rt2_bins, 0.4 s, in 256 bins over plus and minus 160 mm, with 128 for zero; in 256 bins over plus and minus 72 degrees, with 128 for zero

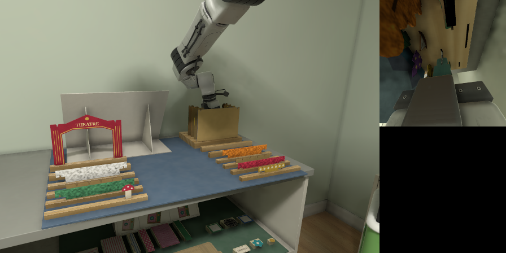R 704 -483 90, -11 -22 -97, 89 -45 0, 2. Base. Camera -15 637 427, 59 -76 -26, -78 -62 3

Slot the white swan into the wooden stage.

0 127 128 113 128 128 128 255 128 128 128
